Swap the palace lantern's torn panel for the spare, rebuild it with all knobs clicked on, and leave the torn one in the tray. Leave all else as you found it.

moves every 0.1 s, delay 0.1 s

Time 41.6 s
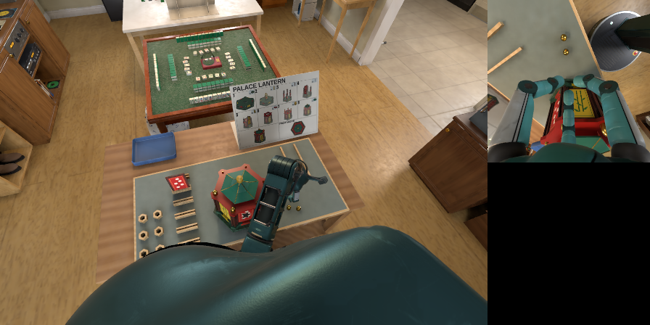C557 R538680336503600499432501427020t500482653i516509653m484509652e503646266 E463557

R452457494499489499500
R450460492500488500500
R448463492501487501500
R446468492501486502500
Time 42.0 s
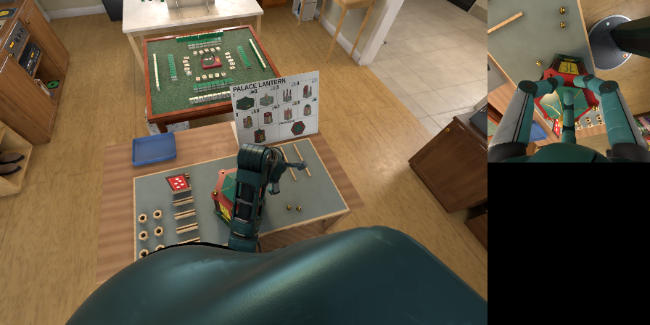C557 R517661334505600500445503417020t500482653i516509652m484509652e498646268 E463557

R444476493501486502500
R444490497501486502500
R445506500500486503500
R450523503498488503500
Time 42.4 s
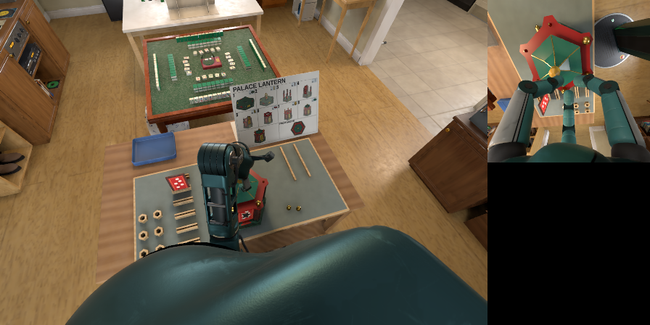C557 R493654331503600503463504407020t500482653i516509652m484509652e491645269 E463557

R457535505498490502500
R470535505499493502500
R483528504499496502500
R492516502
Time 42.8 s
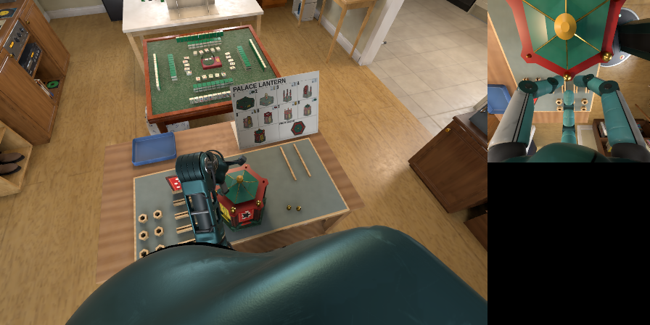C557 R477667333501600500476500403020t500482653i516509652m484509652e488647264 E463557

R498505501
hold
hold
hold
hold
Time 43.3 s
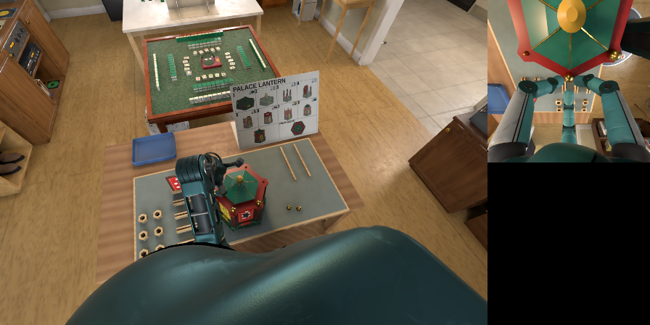C557 R476670333500600500476500403020t500482653i516509652m484509652e488647263 E463557

R501507500
R502514500
R501515499
R500512499
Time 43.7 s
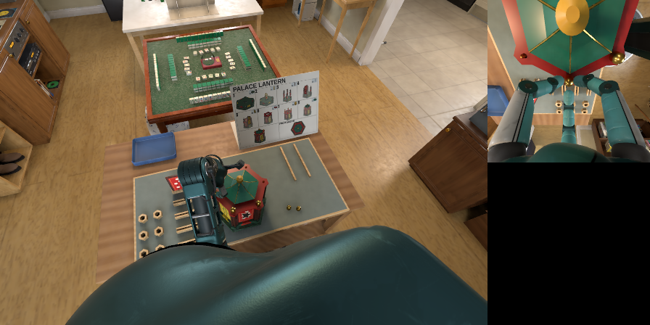C557 R476673333500600500476500403020t500482653i516509652m484509652e488647261 E463557

R500509500
R500507500
R500504500
hold
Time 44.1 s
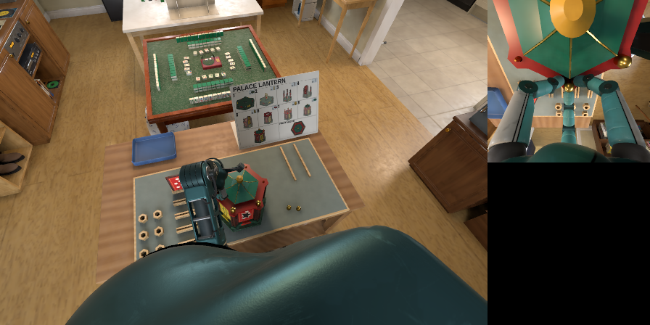C557 R476677334500600500476500403019t500483653i516509652m484509652e489648259 E463557

Rt500503500i498499500m502499500
Rt500505500i496498500m504498500
Rt500505500
Rt500505500i498499500m499500500
Rt500505498i494496497m507496497
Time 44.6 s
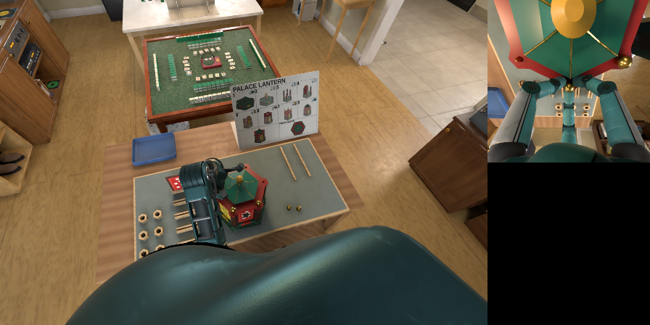C557 R476677334500600501476501403015t500486653i514508653m485509653e489648259 E463557

R500503499t500513492i483490489m518490489
Rt500520487i473485481m527484481
Rt500522486i472484479m528484479
Rt500521487m527485480
Ri473485481
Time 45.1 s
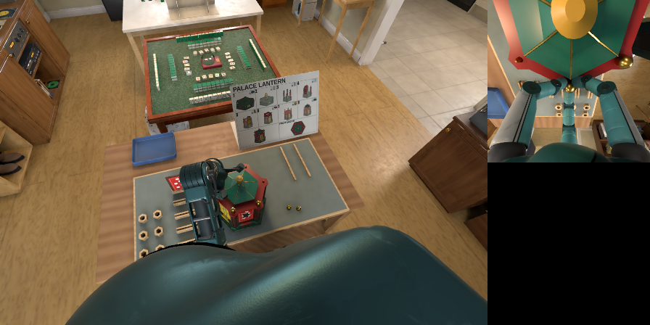C557 R476677334500600500476500403011t500488651i513507651m487507651e489648259 E463557

Rt500520488m526485481
hold
hold
R500496499t500517490i476487484m523487485
R500492499t500515492i478488486m521489487
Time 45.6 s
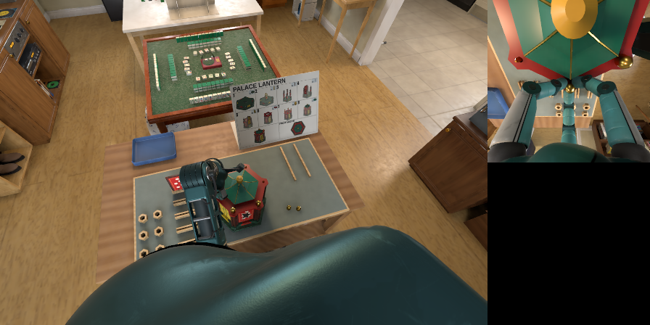C557 R476677333500600500476500403011t500489651i513507651m488507651e489648259 E463557

R500494500t500514492i480489487m519490488
Rt500513493i481490488m518491489
R500499500t500512494i482490489m517491490
Ri482491490m517492491
Rt500511494i483491490m516492491
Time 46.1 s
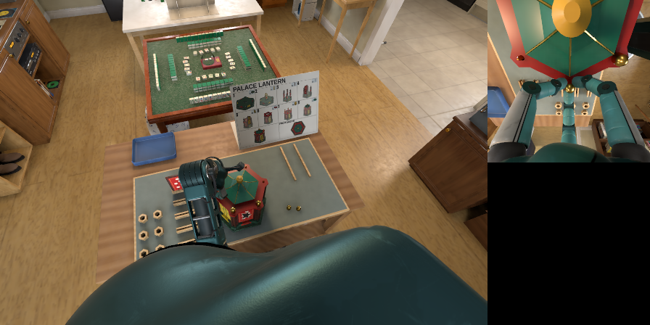C557 R476675333500600500476500403011t500488651i513508652m487507651e489648260 E463557

Ri483491490m516492491
Ri483491490m516492490
Ri483491491m516492491
Rt500510495i484492491m516493491
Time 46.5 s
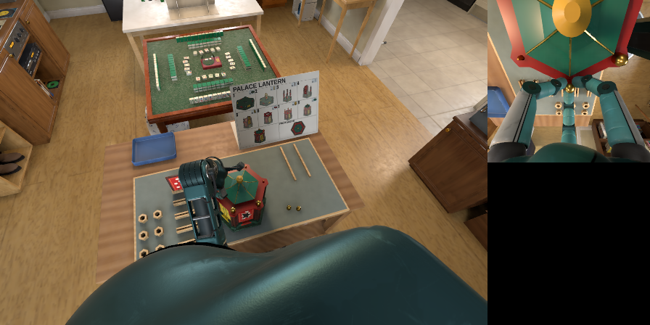C557 R476675333500600500476500403012t500488651i513508652m487507652e489648260 E463557

Ri484492490m516493491
R500498500i483491490m516493491
R499491500i483491490m516493491
R499482503i484492491m516493492
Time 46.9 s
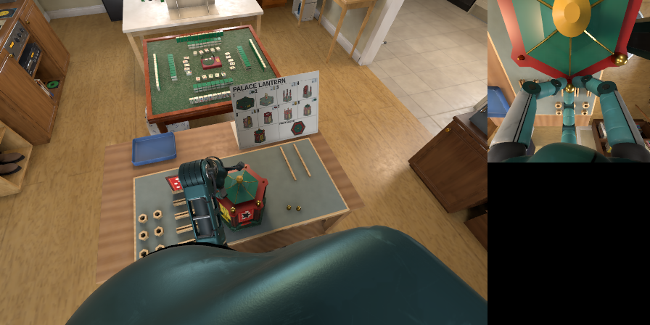C557 R476674333500600500476500403012t500488652i513508652m487507652e489648260 E463557

R503476514500502499500i484492491m516493492
R508475527500505498500i484492491m516493492
R516479538500506499500i483492491m516493491
R524484543500507499500i483492491m516493491
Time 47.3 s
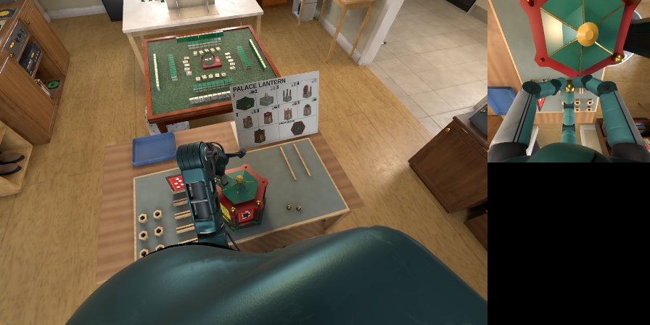C557 R479664342501600500472501404012t500488652i513508652m487508652e486645270 E463557

R533492542500508499500i483492491m516493491
R539500539500508500500i483492490m516493491
R543510532501508501500i483492490m516494491
R545517526501508501500i483492490m516494491
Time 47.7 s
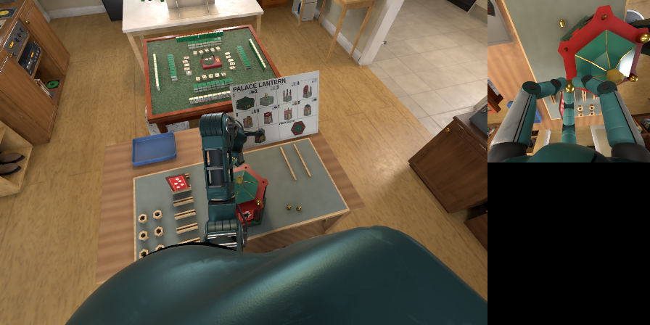C557 R494662359501600499461500408012t500488652i513508652m487507652e489638285 E463557

R546524519501507500500i483492490m516494491
R545529514502507500500i483492490m516494491
R543535508502507501500i483492491m516494491
R541538503501506501500i483492491m516494491
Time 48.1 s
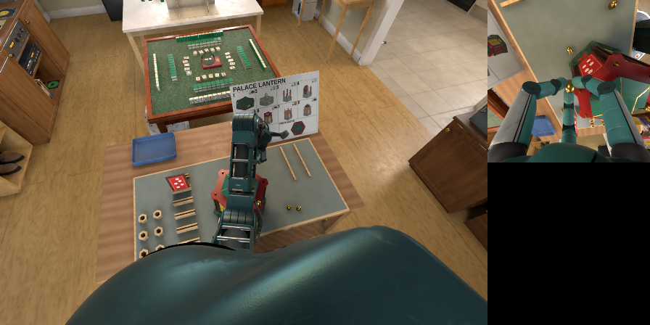C557 R513673367500600500451500413012t500488652i513508652m487507652e497635290 E463557

R538541498501505500500i483492491m516494491
R535543495501505500500i483492490m516494491
R531546491501505500500i483492490m516494491
R527547488500505500500i482492490m517494491
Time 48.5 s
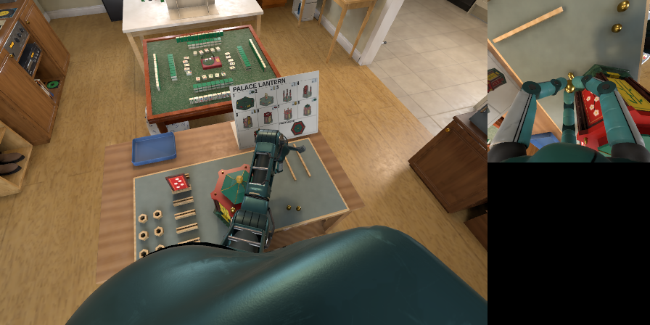C557 R530691367499600500444499417012t500488652i513508652m487507652e504636289 E463557

R521547485500505499500i483492490m517494491
R515545485501504498500t500508496i487494493m513496494
R507539490t500503499i495498498m504499498
R501531496t500499500i501500500m499500500
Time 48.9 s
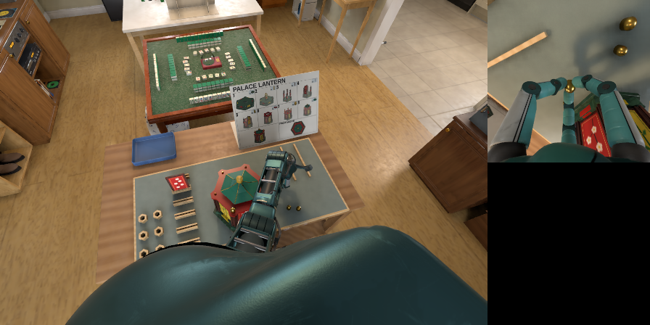C557 R538711361499600500438499421012t500488652i513508652m487508652e508636287 E463557

R500521499t500499500
R500514500t500498500i501501500m499501500
R499507500t500498500i502501500m498501500
R499502499t500493500i505503500m495503500
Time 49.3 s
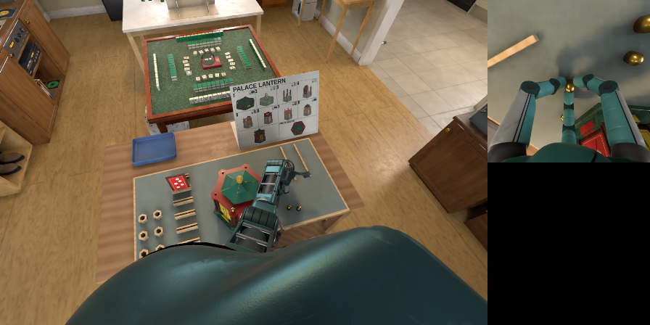C557 R539719361500600500438500421016t500486652i515509652m485509652e509634290 E463557

Rt500491500i506503500m494503500
Rt500490501i507504501m493504501
R499500499t500492501i506503501m494503501
R500492499i505503501m495503501
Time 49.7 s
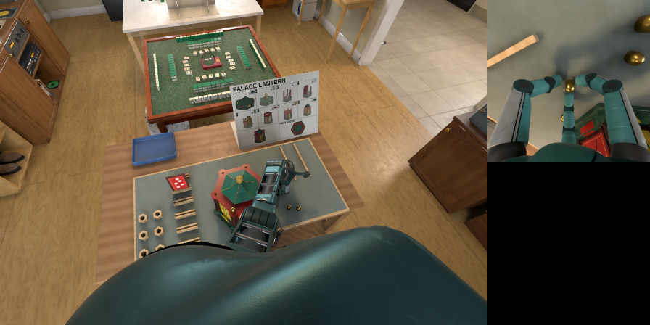C557 R539719361500600501438500421028t500478652i520511652m481511652e509634290 E463557

R500481499499501500500t500503501i498499501m502499501
R500466496499504501500
R499455492499507502500t500505500
R501449484498510502500
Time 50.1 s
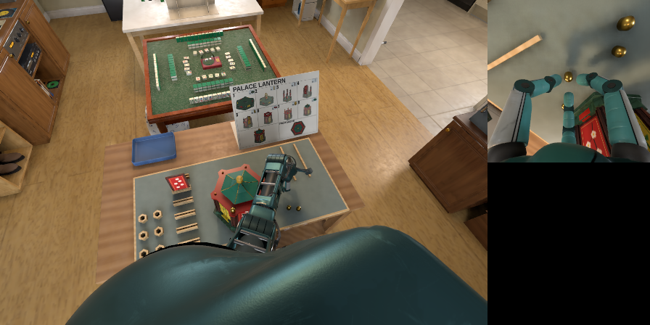C557 R539708359499600500435499424028t500478653i520511653m480511653e507637286 E463557

R501446476496512501500t500506498i493496497m507496497
R497447470496512501500t500502500i498499500m503498500
R491449467496510501500t500504499i495497498m505497498
R482454465496508500500t500506497i492495496m508495496
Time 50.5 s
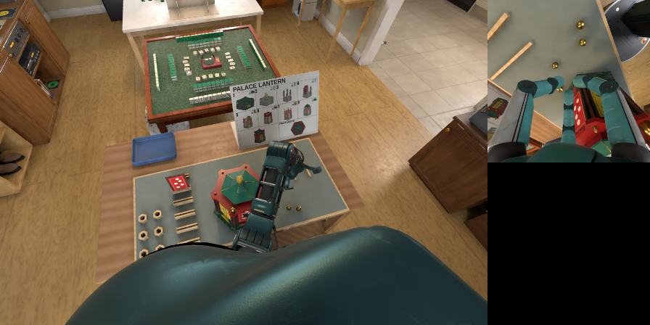C557 R538685349497600497423496436019t500482652i516509652m485509652e506641279 E463557

R472459464497507500500t500499501i500500501m499501501
R463467464498507500500t500497501
R456475466499506500500i505503503m495503503
R450485468500504499500
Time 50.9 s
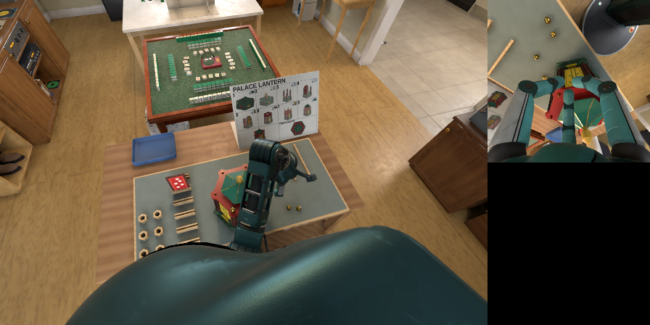C557 R525668333498600496417496444017t500482652i514508652m485508652e500644272 E463557

R447493471501504499500
R445500475501503499500
R448506479501502500500
R459510485501502500500
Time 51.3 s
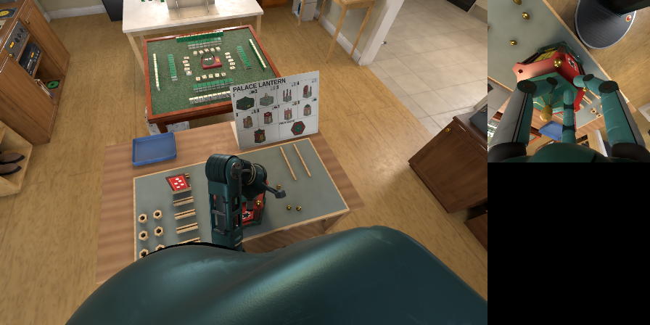C557 R502666321500600498414499448020t500482652i516509653m485509653e493647262 E463557

R473511491501501500500
R487508496
R496503499
hold
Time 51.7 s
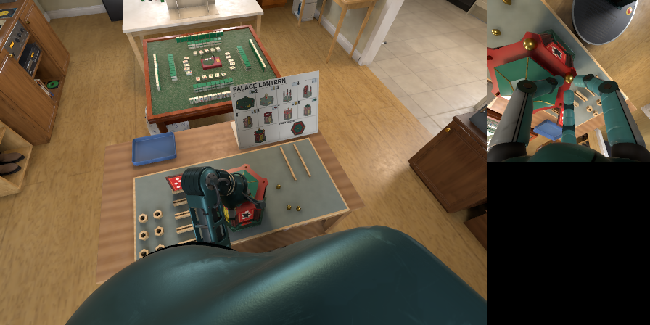C557 R492670318500600500414500449020t500482652i516509653m485509653e490648256 E463557

hold
hold
hold
hold
R500508501
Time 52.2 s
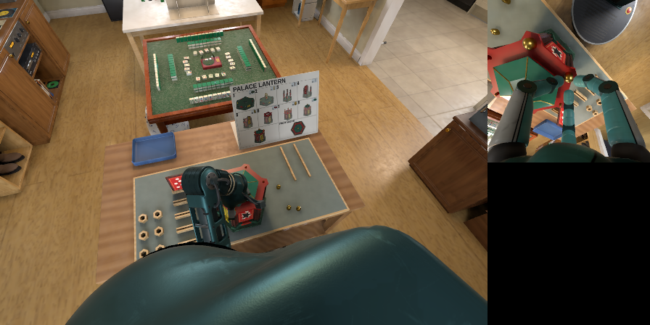C557 R492669318500600500414500449020t500482652i516509653m485509653e490648256 E463557

R500515501
R500515500
R500511500
R500509500
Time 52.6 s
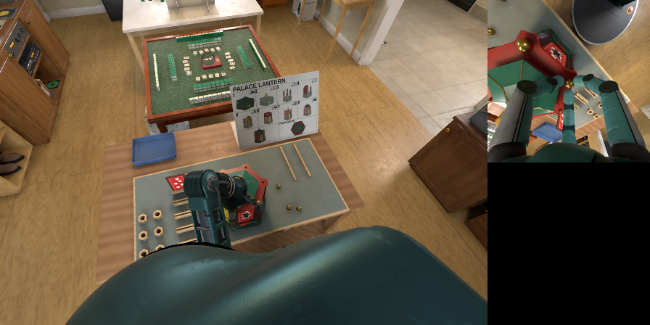C557 R492675318500600500414500449020t500482652i516509653m485509653e491649254 E463557

R500508500
hold
hold
Rt500504500i496498500m504498500
